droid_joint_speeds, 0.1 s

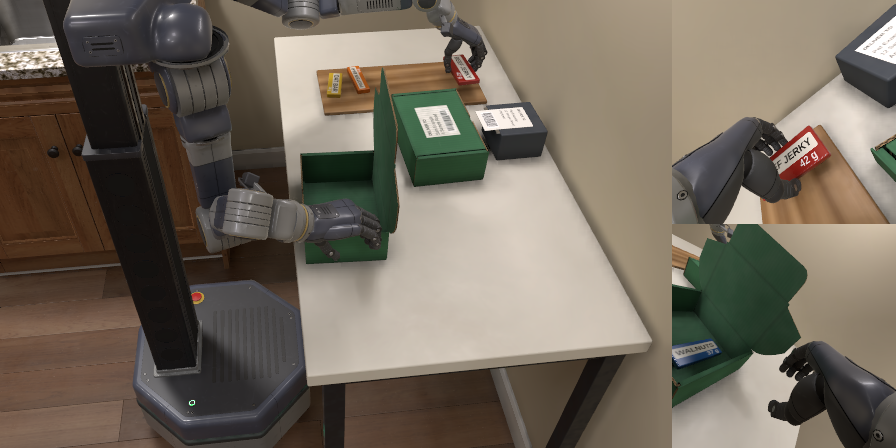R joints 68 11 5 121 64 -113 -56, 318 -372 154, 32 10 -94, 88 33 33, 45, tips 15 17 125, 21 76 125, 4 77 126, -13 77 122, -28 80 109. L joints 30 59 -52 54 31 -62 13, 695 286 73, 0 7 -100, -100 -4 0, 53, tips 15 -13 125, 21 -81 125, 4 -81 125, -13 -79 122, -28 -90 109. Torso joints 656. Base. Camera 205 -1135 973, 8 70 -71, 99 -12 0

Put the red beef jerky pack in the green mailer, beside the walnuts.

[0.00, 0.00, 0.00, 0.00, 0.00, 0.00, 0.00, 0.53, 0.000, 0.000, 0.000, 0.000, 0.000, 0.000, 0.000, 0.000, 0.000, 0.000, 0.000, 0.000, 0.000, 0.000, 0.000, 0.52, -0.41, -0.08, 1.37, 0.14, -0.61, -0.34, 0.61, 0.000, 0.000, 0.000, 0.000, 0.000, 0.000, 0.000, 0.000, 0.000, 0.000, 0.000, 0.000, 0.000, 0.000, 0.000, 0.001, 0.000, 0.000, 0.00]
